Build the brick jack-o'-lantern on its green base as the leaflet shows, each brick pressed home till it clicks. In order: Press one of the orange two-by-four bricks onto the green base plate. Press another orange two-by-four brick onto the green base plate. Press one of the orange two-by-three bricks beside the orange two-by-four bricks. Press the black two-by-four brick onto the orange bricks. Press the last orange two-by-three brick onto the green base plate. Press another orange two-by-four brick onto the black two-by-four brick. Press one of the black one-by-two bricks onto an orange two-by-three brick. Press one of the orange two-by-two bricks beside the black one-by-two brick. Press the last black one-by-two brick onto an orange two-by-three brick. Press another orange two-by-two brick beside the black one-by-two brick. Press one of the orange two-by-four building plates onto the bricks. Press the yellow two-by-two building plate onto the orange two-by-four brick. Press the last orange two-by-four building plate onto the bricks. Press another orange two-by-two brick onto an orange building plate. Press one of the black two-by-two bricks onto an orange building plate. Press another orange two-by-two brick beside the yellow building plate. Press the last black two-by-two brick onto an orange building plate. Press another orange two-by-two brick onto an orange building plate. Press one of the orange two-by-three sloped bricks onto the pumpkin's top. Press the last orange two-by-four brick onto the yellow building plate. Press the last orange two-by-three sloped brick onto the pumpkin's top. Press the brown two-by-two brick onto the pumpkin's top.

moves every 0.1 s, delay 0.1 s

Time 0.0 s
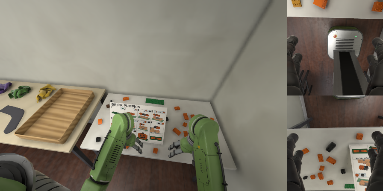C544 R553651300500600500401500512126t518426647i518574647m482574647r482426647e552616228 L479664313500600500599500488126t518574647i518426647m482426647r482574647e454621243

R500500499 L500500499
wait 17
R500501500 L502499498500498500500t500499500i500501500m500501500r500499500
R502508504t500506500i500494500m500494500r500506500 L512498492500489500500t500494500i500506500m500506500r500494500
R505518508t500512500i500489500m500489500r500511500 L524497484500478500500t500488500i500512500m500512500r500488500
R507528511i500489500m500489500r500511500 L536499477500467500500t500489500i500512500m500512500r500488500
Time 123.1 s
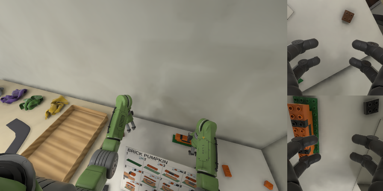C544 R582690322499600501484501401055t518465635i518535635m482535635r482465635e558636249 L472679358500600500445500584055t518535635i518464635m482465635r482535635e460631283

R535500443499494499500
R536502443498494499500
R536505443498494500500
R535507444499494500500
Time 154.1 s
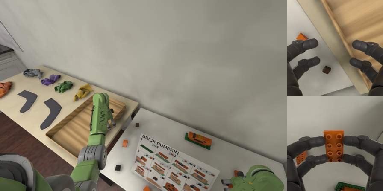C544 R621696274501600499400501507026t518478630i518520629m482520630r482479630e555647234 L438680363500600500445500584055t518535635i518464635m482465635r482535635e449629287

R484473557501476501500i500484492m500483491r500519490
R483477559500475501500
R482482560501474501500t500511495i500483491m500482490r500520489
R481488561501474501500
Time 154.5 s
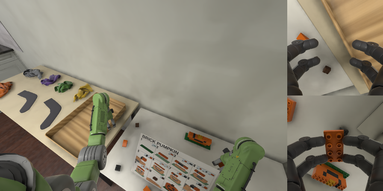C544 R613686299501600499404501471026t518478630i518520629m482520630r482479630e562643242 L438680362500600500445500584055t518535635i518464635m482465635r482535635e448629287

R481494562501474501500
R481499563501474501500
R481505563501473501500
R481511561501473500500t500510495m500483491
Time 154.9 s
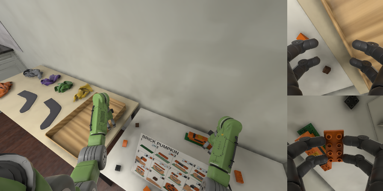C544 R605684325500600498422499437026t518478630i518520630m482520630r482479630e568639258 L438680362500600500445500584055t518535635i518464635m482465635r482535635e448629287

R482519559502475500500i500484491
R483526554502477500500r500519490
R487529541502482500500i500484492
R491528528502488500500
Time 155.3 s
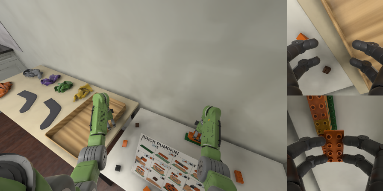C544 R598694349500600498449498414026t518478630i518520630m482520630r482479630e570633276 L438680362500600500445500584055t518535635i518464635m482465635r482535635e448629286

R496519513502494500500
R499508504
R500502499
hold
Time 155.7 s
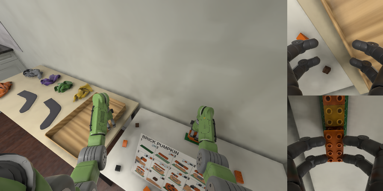C544 R596701354500600499456499410026t518478630i518520630m482520630r482479630e570629282 L438680362500600500445500584055t518535635i518464635m482465635r482535635e448629286

R500500499501500500500
hold
hold
R500503498501500500500
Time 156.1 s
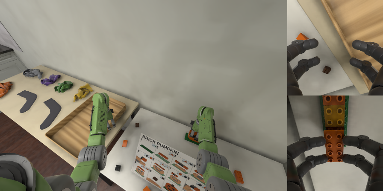C544 R596701354500600499456499410026t518478630i518520630m482520630r482479630e570630282 L438680362500600500445500584055t518535635i518464635m482465635r482535635e448629286

R500506497501501500500
R500505497
R500502498
R501501499
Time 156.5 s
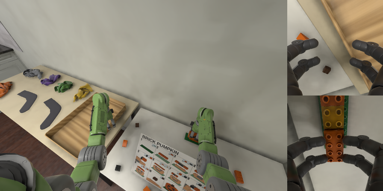C544 R596703354500600500455500411026t518478630i518520630m482520630r482479630e570630281 L438680362500600500445500584055t518535635i518464635m482465635r482535635e448629286

R502501498
hold
R501503498
R500509498
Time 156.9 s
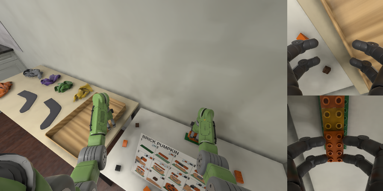C544 R597704354500600500455500411026t518478630i518520630m482520630r482479630e571630281 L438680362500600500445500584055t518535635i518464635m482465635r482535635e448629286

R499516497
R499517496
Rt500510495i500482491m500481490r500520490
R499514496t500511495i500481491r500521489
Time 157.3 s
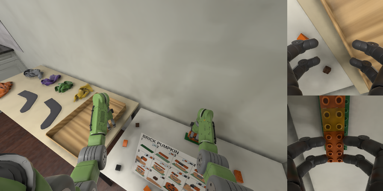C544 R597705355501600502455502411026t518478629i518520629m482520629r482479630e571630283 L438680363500600500445500584055t518535635i518464635m482465635r482535635e449629288

Rm500480490
R499513496t500508496i500485493m500484493r500517492
R499507497499500500500t500503499i500494498m500494498r500506498
R500502499500500500500t500499500i500500501m500500501r500500501
R500501499t500499500i500501500m500501500r500499500
